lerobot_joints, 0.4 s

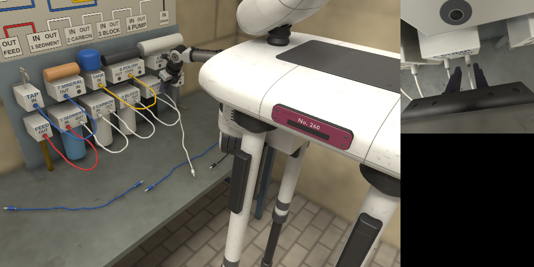R joints 68 106 -98 84 100 -58 14, 861 -258 226, 46 1 -89, 3 -100 0, 28. Torso joints 615. Base. Camera -154 637 855, 54 -63 -55, -74 -67 3
{"j1.pos": 68.4, "j2.pos": 105.9, "j3.pos": -97.7, "j4.pos": 83.6, "j5.pos": 100.1, "j6.pos": -57.5, "j7.pos": 14.1, "grip.pos": 26, "t1.pos": 614.9, "forward.pos": 0.0, "left.pos": 0.0, "turn_left.pos": 0.0}

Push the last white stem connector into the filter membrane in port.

{"j1.pos": 78.6, "j2.pos": 100.5, "j3.pos": -90.7, "j4.pos": 97.0, "j5.pos": 107.5, "j6.pos": -62.2, "j7.pos": -15.9, "grip.pos": 26, "t1.pos": 614.9, "forward.pos": 0.1, "left.pos": 0.0, "turn_left.pos": 0.0}
